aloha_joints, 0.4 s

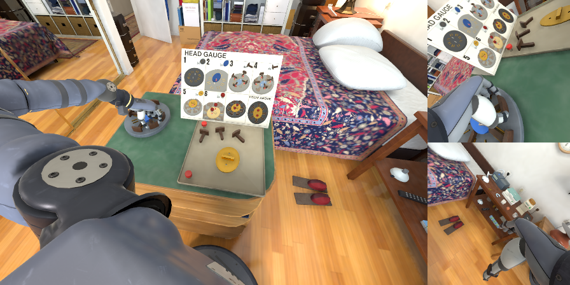R joints 113 43 -93 108 -107 103 -83, 539 -211 294, -1 0 -100, 80 -60 0, 96, tips 15 -12 123, 21 106 124, 4 106 125, -13 107 122, -28 104 102. L joints 69 109 -96 95 127 -35 -53, 347 596 44, 0 0 -100, -96 27 0, 24, tips 16 -20 124, 16 -72 126, 7 -45 63, -10 -43 56, -22 -42 51. Torso joints 597. Base. Camera 109 49 553, 49 41 -77, 64 -77 0
[1.206, 1.897, -1.682, 1.653, 2.223, -0.613, -0.928, 0.25, 0.016, -0.020, 0.124, 0.016, -0.072, 0.126, 0.007, -0.045, 0.063, -0.010, -0.043, 0.056, -0.022, -0.042, 0.051, 1.977, 0.743, -1.629, 1.885, -1.860, 1.802, -1.457, 1.00, 0.015, -0.012, 0.123, 0.021, 0.106, 0.124, 0.004, 0.106, 0.125, -0.013, 0.107, 0.122, -0.028, 0.104, 0.102, 0.597, 0.000, 0.000, 0.000]

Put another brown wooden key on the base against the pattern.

[1.211, 1.895, -1.687, 1.645, 2.232, -0.613, -0.935, 0.10, 0.016, -0.023, 0.124, 0.016, -0.068, 0.125, 0.007, -0.044, 0.063, -0.010, -0.044, 0.055, -0.021, -0.041, 0.052, 1.977, 0.743, -1.629, 1.885, -1.860, 1.802, -1.457, 1.00, 0.015, -0.012, 0.123, 0.021, 0.106, 0.124, 0.004, 0.106, 0.125, -0.013, 0.107, 0.122, -0.028, 0.104, 0.102, 0.597, 0.000, 0.000, 0.000]
